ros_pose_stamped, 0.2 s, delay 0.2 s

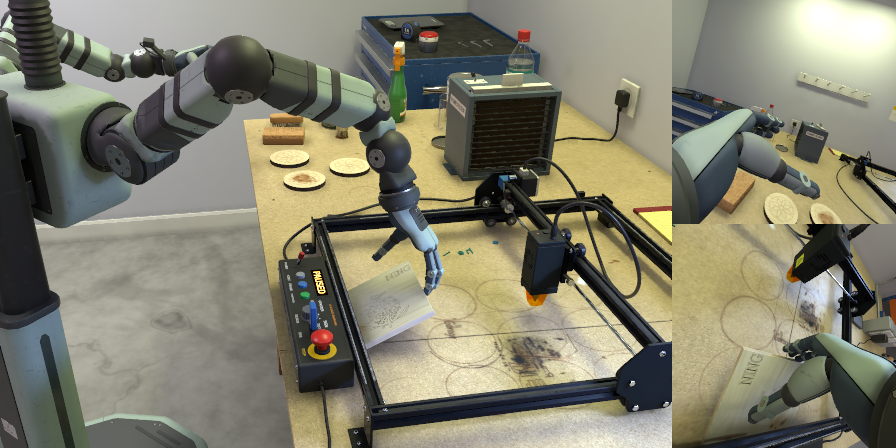R 239 -631 86, -18 28 -94, 15 -94 -31, 81, tips 12 -11 103, 18 87 105, 4 89 105, -10 90 102. L 573 90 240, -8 -98 -20, -93 14 -33, 81, tips 13 10 103, 18 -89 104, 3 -89 105, -11 -90 102. Camera -631 -1115 696, 72 51 -47, 58 -81 0
right_pose: {position: {x: 0.2386, y: -0.6310, z: 0.0858}, orientation: {x: -0.982, y: -0.090, z: 0.076, w: 0.150}}
right_gripper: {position: 0.0806}
right_thumb: {thumb_x: 0.0125, thumb_y: -0.0106, thumb_z: 0.1032}
right_index: {index_x: 0.0179, index_y: 0.0866, index_z: 0.1051}
right_middle: {middle_x: 0.0038, middle_y: 0.0895, middle_z: 0.1051}
right_ring: {ring_x: -0.0101, ring_y: 0.0897, ring_z: 0.1023}
left_pose: {position: {x: 0.5730, y: 0.0904, z: 0.2401}, orientation: {x: 0.420, y: -0.649, z: 0.502, w: 0.387}}
left_gripper: {position: 0.0806}
left_thumb: {thumb_x: 0.0126, thumb_y: 0.0103, thumb_z: 0.1033}
left_index: {index_x: 0.0178, index_y: -0.0890, index_z: 0.1043}
left_middle: {middle_x: 0.0033, middle_y: -0.0895, middle_z: 0.1053}
left_ring: {ring_x: -0.0106, ring_y: -0.0901, ring_z: 0.1021}

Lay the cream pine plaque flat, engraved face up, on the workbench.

right_pose: {position: {x: 0.2352, y: -0.6233, z: 0.0883}, orientation: {x: -0.961, y: -0.083, z: 0.184, w: 0.189}}
right_thumb: {thumb_x: 0.0131, thumb_y: -0.0103, thumb_z: 0.1038}
right_index: {index_x: 0.0180, index_y: 0.0889, index_z: 0.1038}
right_middle: {middle_x: 0.0038, middle_y: 0.0896, middle_z: 0.1051}
right_ring: {ring_x: -0.0116, ring_y: 0.0721, ring_z: 0.1055}
left_pose: {position: {x: 0.5729, y: 0.0906, z: 0.2401}, orientation: {x: 0.420, y: -0.649, z: 0.503, w: 0.387}}
